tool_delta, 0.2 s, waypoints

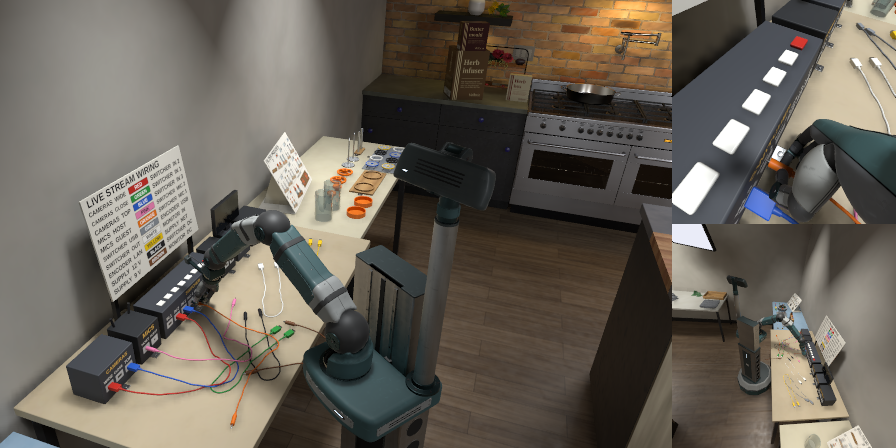R -445 1158 1515, -52 79 -32, 28 52 81, 0, tips 17 35 106, 19 55 108, 7 45 63. Base. Camera 2043, 2 48 88, 100 -3 0

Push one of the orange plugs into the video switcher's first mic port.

R509499503500500499500t503513494i503486491m500500500 B500500500
